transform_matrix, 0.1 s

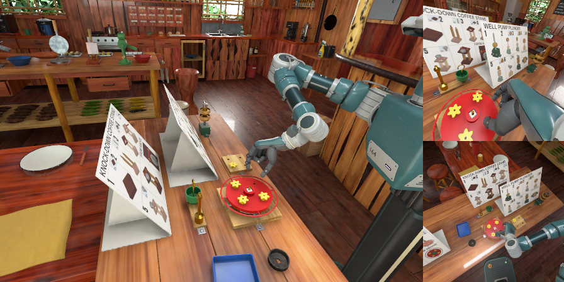R 454 -21 126, 28 31 -91, 77 -64 2, 26, tips 15 19 124, 15 76 126, 6 44 74, -10 40 65, -21 39 59. Base. Camera 587 576 593, 3 -85 -52, -100 -6 4
matrix: 0.579 0.767 0.277 0.454 0.703 -0.641 0.307 -0.021 0.413 0.017 -0.910 0.126; gripper: 0.026; thumb: 0.015 0.019 0.124; index: 0.015 0.076 0.126; middle: 0.006 0.044 0.074; ring: -0.010 0.040 0.065; little: -0.021 0.039 0.059
base: 0.000 0.000 0.000

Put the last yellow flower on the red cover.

matrix: 0.581 0.764 0.280 0.475 0.702 -0.645 0.303 -0.070 0.412 0.020 -0.911 0.127; thumb: 0.015 0.018 0.124; middle: 0.006 0.044 0.075
